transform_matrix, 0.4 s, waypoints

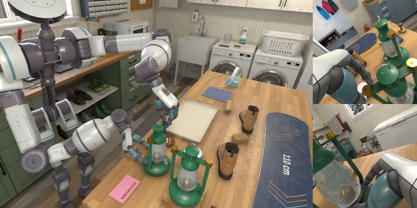R 697 99 54, 81 32 -49, 36 -93 0, 32, tips 28 22 153, 26 94 155, 9 54 91. L 724 187 229, -1 1 -100, -98 -21 0, 2, tips 5 -42 153, 40 -74 155, 9 -55 87. Base. Camera 1193 -442 772, -56 66 -50, 75 66 4
right matrix: 0.453 0.363 0.814 0.697 0.179 -0.932 0.316 0.099 0.873 0.003 -0.487 0.054; gripper: 0.032; thumb: 0.028 0.022 0.153; index: 0.026 0.094 0.155; middle: 0.009 0.054 0.091
left matrix: 0.214 -0.977 -0.005 0.724 -0.977 -0.214 0.007 0.187 -0.008 0.004 -1.000 0.229; gripper: 0.002; thumb: 0.005 -0.042 0.153; index: 0.040 -0.074 0.155; middle: 0.009 -0.055 0.087
base: 0.000 0.000 0.000

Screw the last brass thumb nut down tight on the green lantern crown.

right matrix: 0.475 0.363 0.802 0.699 0.177 -0.932 0.317 0.100 0.862 -0.009 -0.507 0.040; thumb: 0.021 0.022 0.153; index: 0.022 0.094 0.155; middle: 0.009 0.054 0.090
left matrix: 0.214 -0.977 -0.007 0.727 -0.977 -0.214 0.006 0.186 -0.008 0.006 -1.000 0.228; gripper: 0.010; thumb: 0.022 -0.039 0.152; index: 0.024 -0.076 0.154
base: 0.001 0.000 0.000
